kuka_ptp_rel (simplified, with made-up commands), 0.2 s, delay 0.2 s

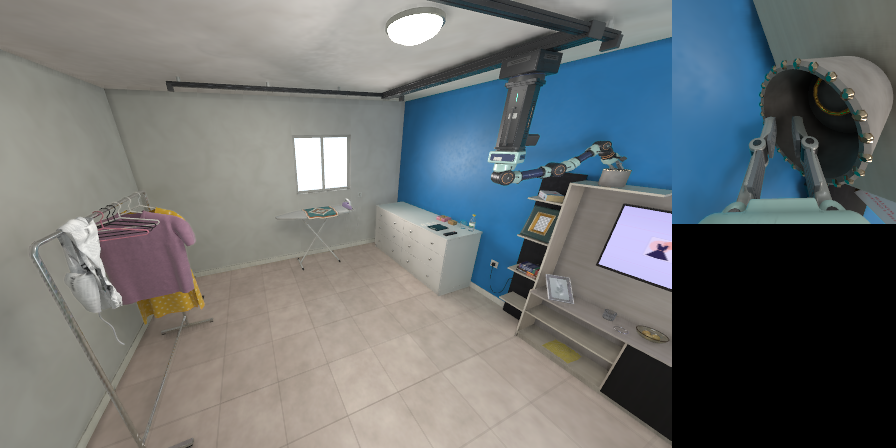R joints 38 92 36 -1 -82 -89, 611 -488 1693, 56 -46 -69, -53 44 -72, 20. Torso joints 604. Base. Camera -1996 -683 1938, 53 77 -36, 82 -57 -2

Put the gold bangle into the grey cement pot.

PTP_REL {A1 -0.06, A2 -1.72, A3 7.51, A4 -0.13, A5 -3.97, A6 -0.11}
GRIP(60.1)
